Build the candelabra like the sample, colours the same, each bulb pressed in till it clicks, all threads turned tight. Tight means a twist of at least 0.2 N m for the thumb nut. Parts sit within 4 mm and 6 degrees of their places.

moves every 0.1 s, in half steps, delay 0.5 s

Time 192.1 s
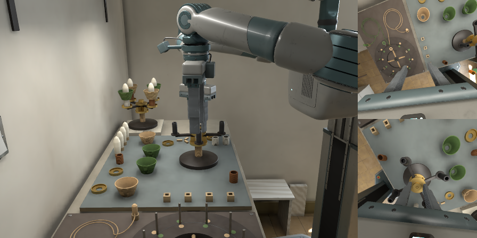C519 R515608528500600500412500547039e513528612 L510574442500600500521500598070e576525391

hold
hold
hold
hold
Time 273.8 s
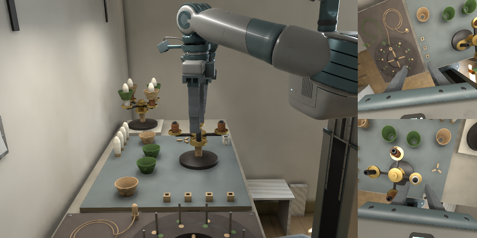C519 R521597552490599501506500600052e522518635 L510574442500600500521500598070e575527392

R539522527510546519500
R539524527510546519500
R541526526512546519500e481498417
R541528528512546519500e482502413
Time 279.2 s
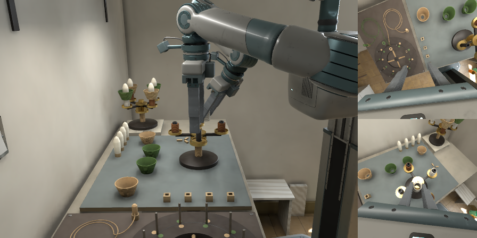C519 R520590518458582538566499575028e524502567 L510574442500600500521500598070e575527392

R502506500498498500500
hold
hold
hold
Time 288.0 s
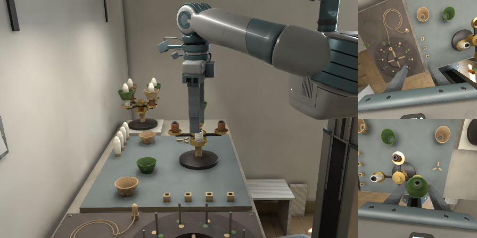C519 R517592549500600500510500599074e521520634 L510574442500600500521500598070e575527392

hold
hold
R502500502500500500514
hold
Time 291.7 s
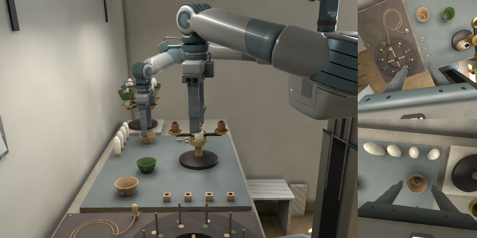C519 R461626579501600500510500599099e520544640 L510574442500600500521500598070e575527392

hold
hold
R502498500
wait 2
R502516500
R502534500
R502544500
R502538500
R502524500
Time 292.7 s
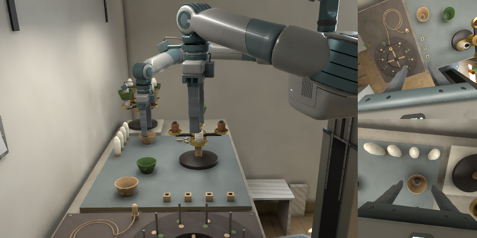C519 R461627579500600500510500599099e520544640 L510574442500600500521500598070e575527392

hold
hold
R502500502500500500473
hold
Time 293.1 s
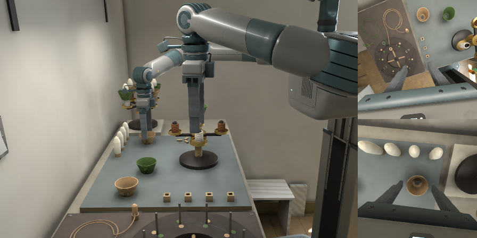C519 R461631579500600500510500599099e520546639 L510574442500600500521500598070e575527392

hold
hold
hold
hold
R504494500
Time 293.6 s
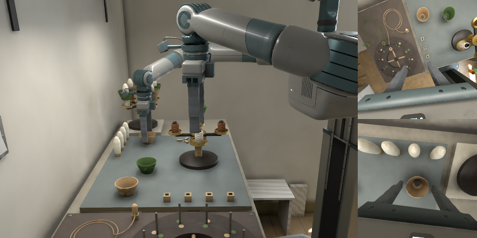C519 R461634579500600500510500599099e520548639 L510574442500600500521500598070e575527392

R504478498
R507454493
R520430472500496500500
R536412449500492500500
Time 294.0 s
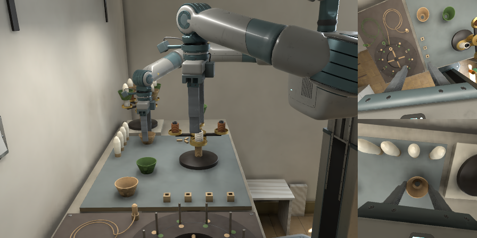C519 R461634579500600500510500599074e520548639 L510574442500600500521500598070e575527392

R550404425500488500500e489448471
R559404414500486500500e489442465
R562406408500486500500e486444455
R564408406500486500500
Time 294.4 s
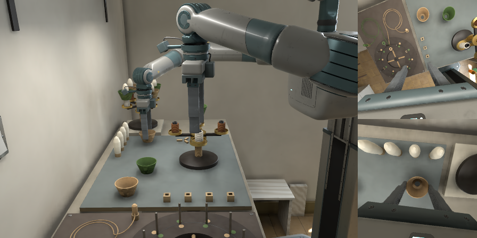C519 R462630578500600500510500599073e520547639 L510574442500600500521500598070e575527392

R566408404500486500500
R566408404500486500500
R566408404500486500500
R566410404500484498500
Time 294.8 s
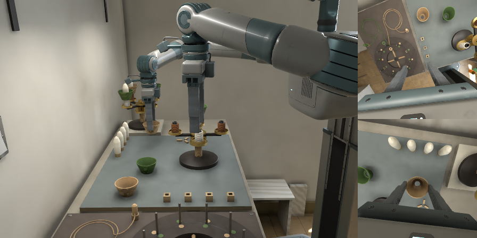C519 R470614565500600500503500600073e518536635 L510574442500600500521500598070e575527392

R565414402500484498500
R566424404500484498500
R561450414500486500500
R550480429500490500500e493482440
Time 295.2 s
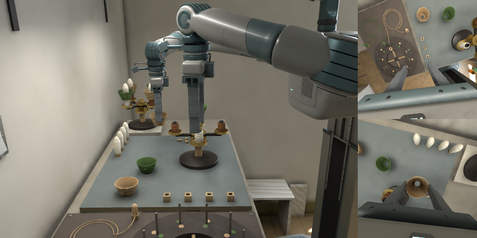C519 R480600550499600500496500600073e517528627 L510574442500600500521500598070e575527392

R536510453
R520526474
R509524491498498500500
hold
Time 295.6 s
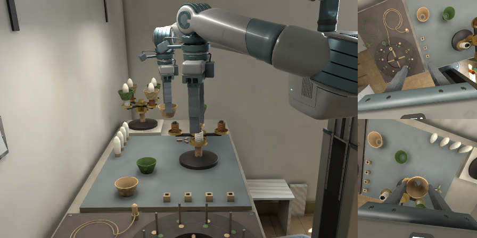C519 R490588535500600500487500599073e515521616 L510574442500600500521500598070e575527392

hold
hold
hold
hold
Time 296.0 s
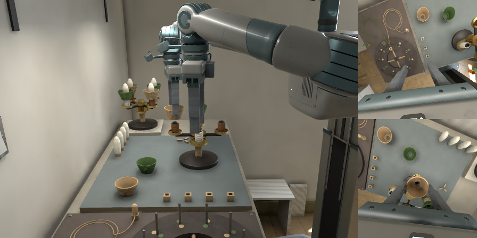C519 R494591528500600500485500599073e514521611 L510574442500600500521500598070e575527392

R502500504
R501500506
hold
hold
hold
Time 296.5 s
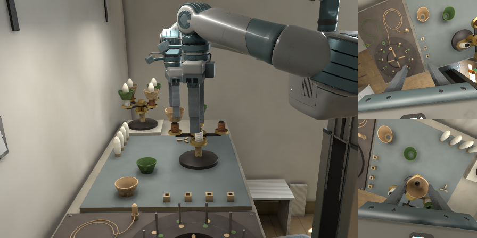C519 R494591528500600500484500599073e514522611 L510574442500600500521500598070e575527392

hold
R502504502
R502510502
R502516502
R502516502
R502512502
hold
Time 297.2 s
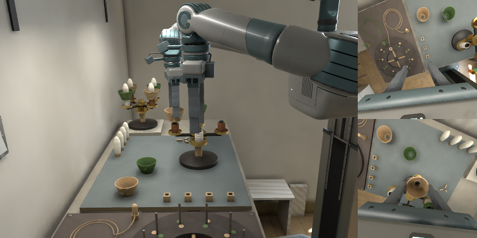C519 R494591529500600500484500599073e514522612 L510574442500600500521500598070e575527391

hold
hold
hold
R502500502500500500515
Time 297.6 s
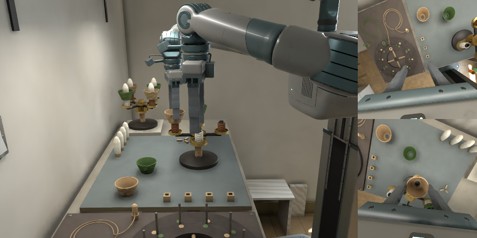C519 R494594529500600500484500599073e514524612 L510574442500600500521500598070e575527391

hold
hold
hold
R502494502
R502474502
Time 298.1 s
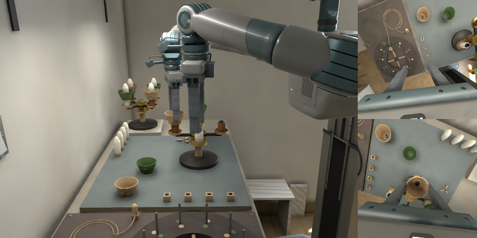C519 R494594529500600500484500599073e514524612 L510574442500600500521500598070e575527392

R498452498500502500500
R483440487500512500500
R464442475500522500510
R440464459500534500500
R423490449500542500500
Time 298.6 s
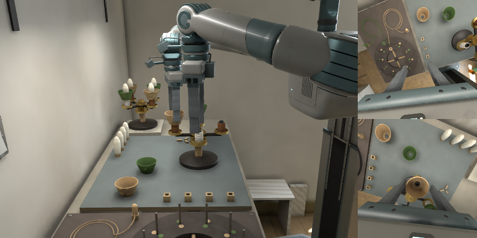C519 R494595528500600500484500599088e514524612 L510574442500600500521500598070e575527392

R414522441500548500500
R412548440500550500500
R419578445500546502500
R430602454500540502500e495562418
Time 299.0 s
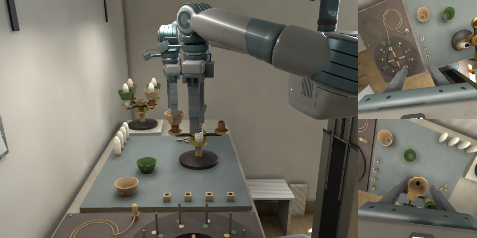C519 R491587527500600500489500599088e514520609 L510574442500600500521500598070e575527392

R447624465500532504500
R462634475498524504500
R476636484
R485630493498508502500
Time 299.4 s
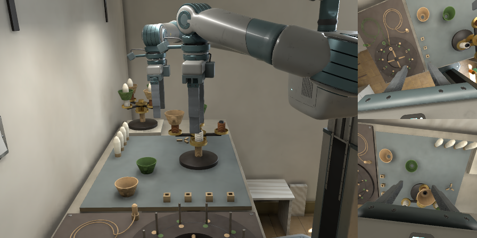C519 R477589517501600500516500599098e513524592 L510574442500600500521500598070e575527392

R494606497
R498578500
R500544500
R502520502
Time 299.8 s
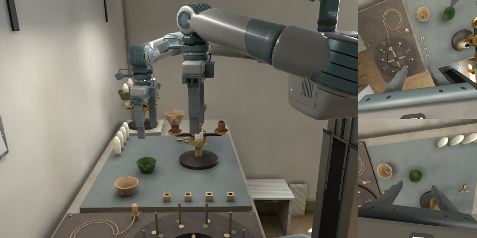C519 R469605511501600500532499595098e512532584 L510574442500600500521500598070e575527392

hold
hold
hold
R502498502500502500500
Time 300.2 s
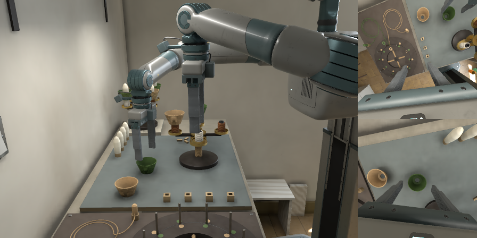C519 R467625510500600500535500594098e511544581 L510574442500600500521500598070e575527392

hold
hold
R502516504
R504534504
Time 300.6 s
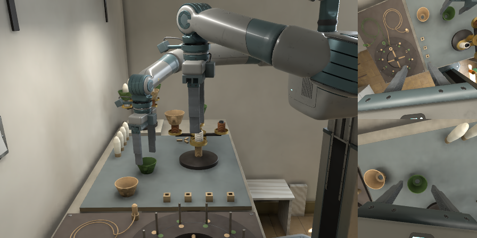C519 R467626509500600500535500594098e511544582 L510574442500600500521500598070e575527392

R504544504
R502538502
R502526502
hold
hold
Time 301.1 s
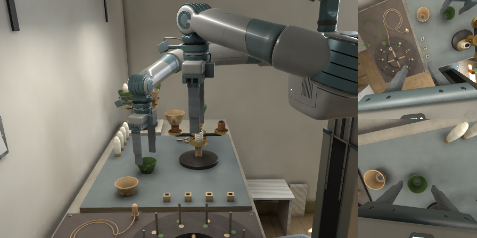C519 R467627509500600500536500593098e511545581 L510574442500600500521500598070e575527392

R502498504500500500473
hold
hold
hold
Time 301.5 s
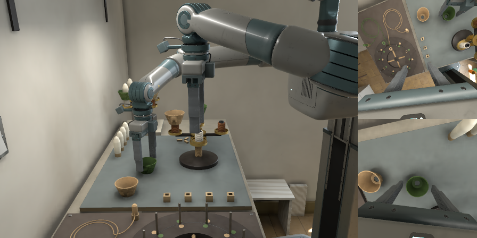C519 R467634509500600500536500593098e512549581 L510574442500600500521500598070e575527392

R502494502
R502470502500500502497
R502440502
R504402502500498500500
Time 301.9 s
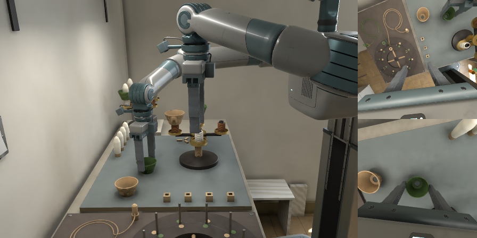C519 R467634510500600500536500593075e512549581 L510574442500600500521500598070e575527392

R508374503
R514354501500496500500
R520346502500494500500
R532346501500492500500
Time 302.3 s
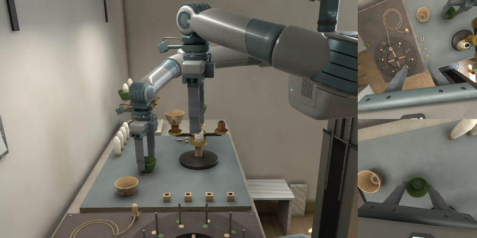C519 R467632510500600500536500593074e512548581 L510574442500600500521500598070e575527392

R544350500500488500500e513412509
R564360498500480500500
R586376496500474498500
R614410494500466498500
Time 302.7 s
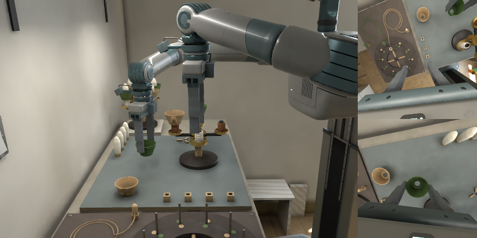C519 R468613509500600500535500594074e511539582 L510574442500600500521500598070e575527392

R634444492500458498500
R648476491500454498500
R652496490500452500500
R642522493500456498500e499500508
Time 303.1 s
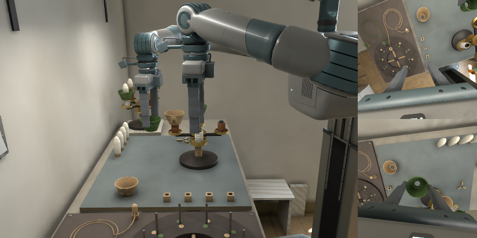C519 R476588509499600500525500597074e514521586 L510574442500600500521500598070e575527392

R626544495500462498500
R590556496500472498500
R554556499
R524538500
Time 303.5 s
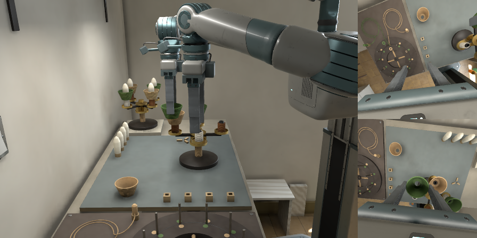C519 R498581507499600500503500600074e515516591 L510574442500600500521500598070e575527392

R510520501
hold
hold
hold
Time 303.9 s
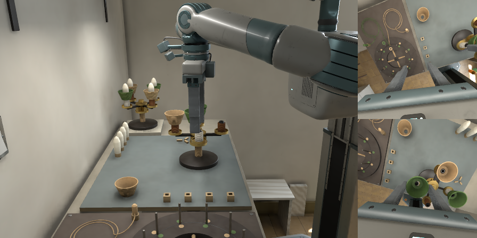C519 R513587506499600500486500599074e514517591 L510574442500600500521500598070e575527392

hold
R502506504
R502512504
R502516504
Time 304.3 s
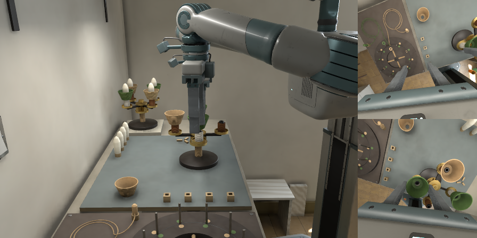C519 R514591506500600500484500599074e514519591 L510574442500600500521500598070e575527392

R502516502
hold
R502506502
hold
hold
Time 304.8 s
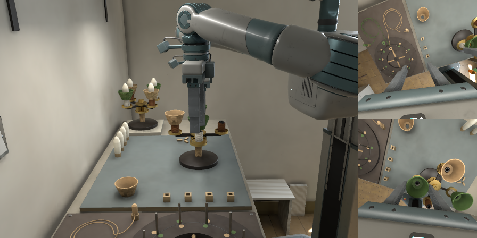C519 R515592506500600500484500599074e514520591 L510574442500600500521500598070e575527392

hold
R500500502500500500514
hold
hold
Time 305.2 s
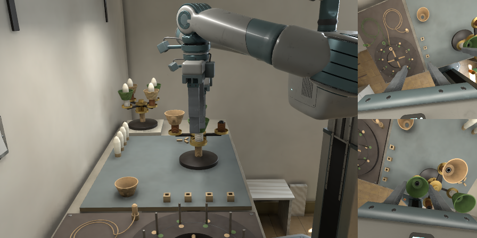C519 R515594506500600500484500599074e513521591 L510574442500600500521500598070e575527392

R502498502
R504492502
R504472504
R503446510 L498500504500500500529
R501426538 L483514514500496500500
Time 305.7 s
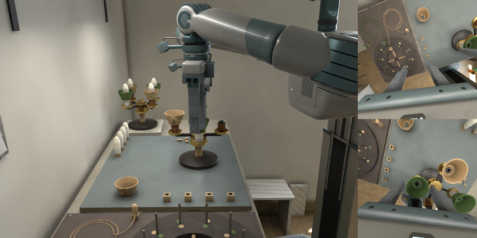C519 R514595506500600500484500599088e513521591 L510574442500600500521500598070e575527392

R502418572500500500482 L462532525498492500500
R504430610e515462603 L437556540498486500500
R502446636 L414572552498484500500
R503464650 L401584559500480502500
R506474654 L395590562500480502500
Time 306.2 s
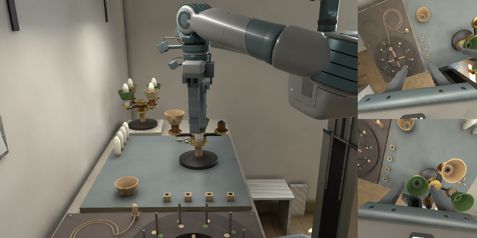C519 R515592506500600500484500599088e514520591 L510574442500600500521500598081e575527392

R508480654502502500500e533506646 L395592562500480502500
R508480656e543506645 L395594560500480502500
R506482656e551510644 L393594562500478502500
R506482656e559512641 L393594562498478502500
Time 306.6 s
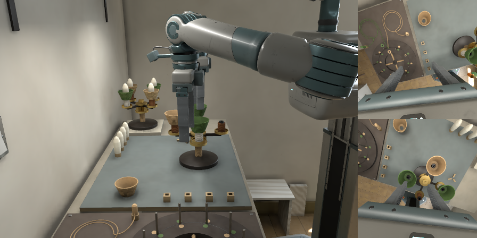C519 R515580522500600499484501599070e517513611 L499583448501600500514500599099e564531399

R506484656 L393594562498478502500
R506482656500502498500 L395594560498480504500
R506482656 L401594555500480504500
R506482654e585528623 L412590548500482504500
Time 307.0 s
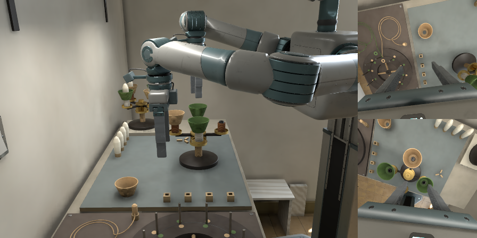C519 R515576546499600499485501599070e523513634 L482597457501600500503500600099e552538412

R508484654e588528611 L435580536
R508484652e592530604 L458562522498492502500
R507490648e591536594 L479538510
R506496636 L492518503
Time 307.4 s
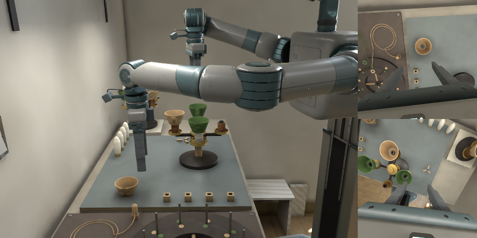C519 R515574568500600499485501599070e531516651 L467611465501600500493500600099e543544426

R506508606
R504518572502502500500
R503516538
hold
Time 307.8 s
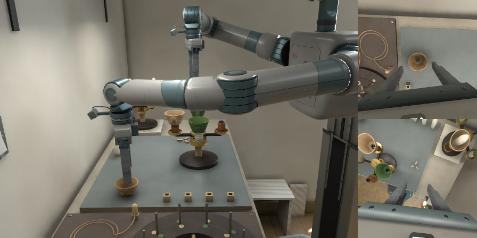C519 R516572595500600499486501599070e549522675 L455625472501600500485500599099e535552444

hold
hold
hold
hold
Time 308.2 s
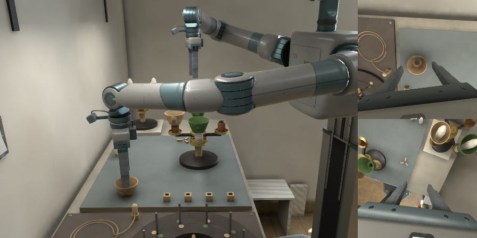C519 R516573611500600499486501599070e558526682 L454626473500600499484501599099e535552445

R504498498
R503498494 L504498496
hold
hold
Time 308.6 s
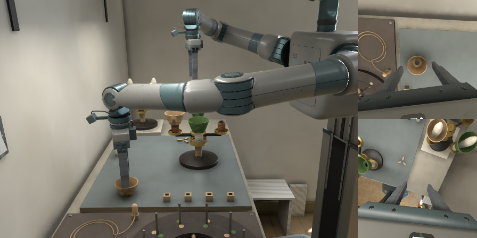C519 R516574613500600499487501599070e559527684 L454627473500600500484501599099e535553445

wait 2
L506516497
L506534497
L506544497
L504540498
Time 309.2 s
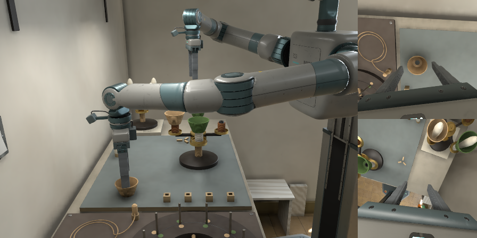C519 R516574613500600499487501599070e559527683 L454626472500600500484501599099e535552445

hold
L504512500
hold
L504500500500500502473
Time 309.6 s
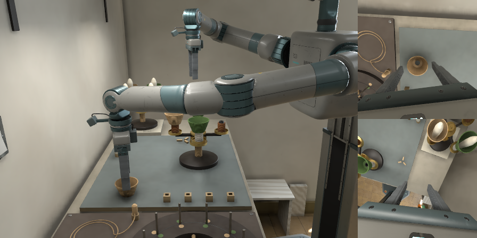C519 R516574613500600499487501599070e559527683 L454630472501600500484501599099e535555445

hold
hold
hold
L502494498
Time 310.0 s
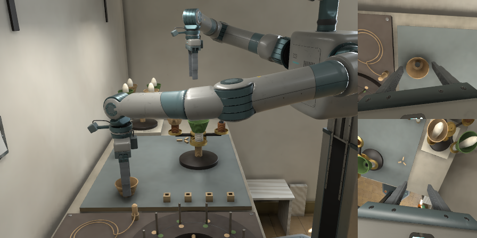C519 R516574613501600499487501599070e559527683 L454634472500600500484501599099e535556445

L502474498500500500497
L504446498
R504496498 L506408499
L510380501
L512362505
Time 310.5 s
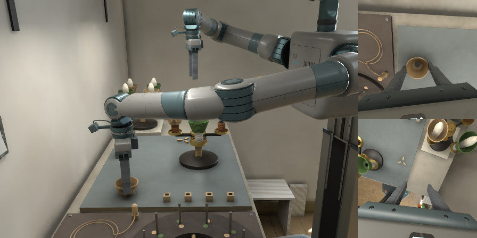C519 R516574613500600499487501599070e559527683 L454634472500600500484500599074e535557445

L519356510
L528356516
L540360522
L557370531
